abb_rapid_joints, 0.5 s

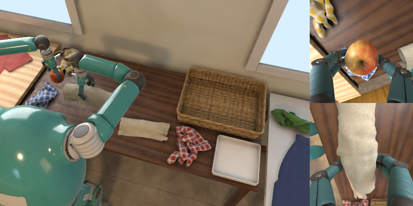R joints 96 38 -74 103 89 -88 85, 414 -16 933, 0 0 -100, 100 1 0, 63, tips 0 -46 145, 12 34 147, -12 35 147. L joints 84 62 -67 103 -91 88 -64, 474 202 926, 0 0 -100, -54 -84 0, 66, tips 0 43 145, 12 -40 147, -12 -39 146. Torso joints 466. Base. Camera -326 -588 2050, 56 15 -81, 28 -96 2
T_ROB_R: MoveAbsJ [96.1,38.3,-73.7,103.5,89.4,-88.4,84.5], vmax, fine, tool0;
T_ROB_R: g_MoveTo 63.2;
T_ROB_R: Set_thumb [0.0,-45.9,145.5];
T_ROB_R: Set_index [11.5,34.2,146.7];
T_ROB_R: Set_middle [-11.5,34.6,146.6];
T_ROB_L: MoveAbsJ [84.5,62.5,-67.3,103.2,-90.9,87.9,-63.9], vmax, fine, tool0;
T_ROB_L: g_MoveTo 65.8;
T_ROB_L: Set_thumb [0.0,43.3,145.1];
T_ROB_L: Set_index [11.5,-40.2,146.5];
T_ROB_L: Set_middle [-11.5,-39.0,146.5];
Set_torso [466.5];
Set_base [0.0,0.0,0.0];

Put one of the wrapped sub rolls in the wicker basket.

T_ROB_R: MoveAbsJ [96.0,38.3,-73.7,103.4,89.4,-88.4,84.5], vmax, fine, tool0;
T_ROB_R: g_MoveTo 48.4;
T_ROB_R: Set_thumb [0.0,-41.5,145.3];
T_ROB_R: Set_index [11.5,29.6,146.5];
T_ROB_R: Set_middle [-11.5,31.7,146.3];
T_ROB_L: MoveAbsJ [84.5,62.4,-67.3,103.1,-90.9,87.9,-64.0], vmax, fine, tool0;
T_ROB_L: g_MoveTo 50.9;
T_ROB_L: Set_thumb [0.0,33.5,144.2];
T_ROB_L: Set_index [11.5,-33.9,146.1];
T_ROB_L: Set_middle [-11.5,-29.6,145.4];
Set_base [0.9,-9.5,0.0];
